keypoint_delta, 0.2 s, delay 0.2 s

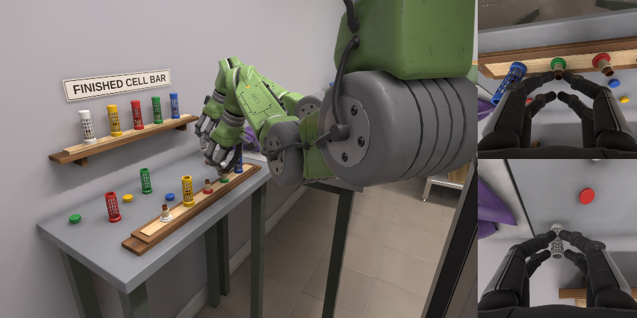R -118 307 975, -37 90 24, -54 0 -84, 3, tips 18 -9 147, 18 10 147, -18 19 147, -18 -19 147. L -56 326 742, -27 94 23, -66 0 -75, 11, tips 19 15 146, 18 -12 146, -18 -9 144, -18 8 144. Base. Camera 1191, 0 38 92, 100 1 0

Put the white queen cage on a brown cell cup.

R496479453498500496502500504t500524486i500466478m500465481r500536480 L477470477486500488515499518t500510500i500488500m500485502r500515502 B500500500
